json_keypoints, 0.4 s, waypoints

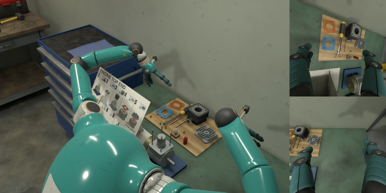R 463 -253 305, 70 6 -72, 8 -100 0, 126, tips 0 -75 146, 12 74 147, -12 74 147. L 548 289 212, 38 -37 -85, 7 -90 42, 126, tips 0 75 145, 12 -74 147, -12 -74 147. Base. Camera -290 -567 1017, 52 61 -60, 76 -65 0
{"right": {"points": [379.1, -259.2, 391.4, 456.4, -179.8, 305.1, 468.7, -325.4, 305.8], "thumb": [0.0, -75.0, 145.6], "index": [11.5, 73.7, 146.7], "middle": [-11.5, 73.7, 146.7]}, "left": {"points": [502.8, 333.1, 313.5, 553.3, 223.0, 242.4, 542.9, 355.0, 180.7], "thumb": [0.0, 75.1, 145.5], "index": [11.5, -74.1, 146.5], "middle": [-11.5, -74.1, 146.5]}, "base": [0.0, 0.0, 0.000]}

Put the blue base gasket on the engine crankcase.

{"right": {"points": [379.2, -259.4, 392.1, 456.3, -179.7, 305.8, 468.7, -325.3, 306.1], "thumb": [0.0, -74.9, 145.6], "index": [11.5, 73.6, 146.8], "middle": [-11.5, 73.6, 146.7]}, "left": {"points": [540.0, 260.1, 278.8, 556.3, 164.7, 176.9, 562.1, 307.9, 148.6]}, "base": [0.1, 0.0, 0.000]}
